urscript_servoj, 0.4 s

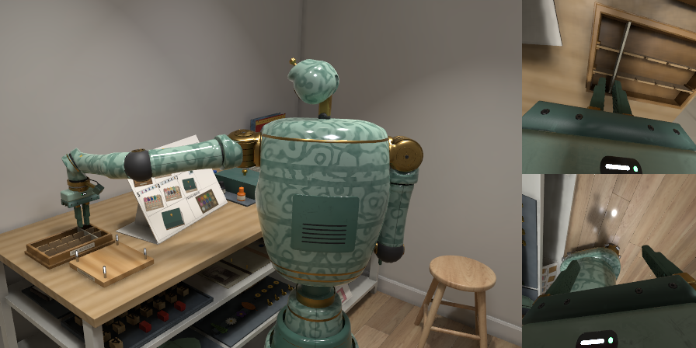R joints 1 -2 -3 104 38 -119 43, 351 -215 656, 0 0 -100, 0 -100 0, 110. L joints 106 120 -104 64 120 -98 29, 81 777 900, 0 0 -100, -81 58 0, 14. Torso joints 296. Base. Camera -1321 116 1573, 94 5 -32, 6 -100 2
servoj([0.0197, -0.0266, -0.0608, 1.8145, 0.6675, -2.0749, 0.7558]) # right
rq_move(0) # right
servoj([1.8462, 2.0984, -1.8142, 1.1182, 2.0992, -1.7089, 0.4998]) # left
rq_move(223) # left
set_torso([0.296])
set_base([0.000, 0.000, 0.0000])

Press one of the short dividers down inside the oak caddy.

servoj([1.8797, 2.0563, -1.8773, 1.0596, 2.0916, -1.6629, 0.4663]) # left
set_base([0.000, 0.000, 0.0001])
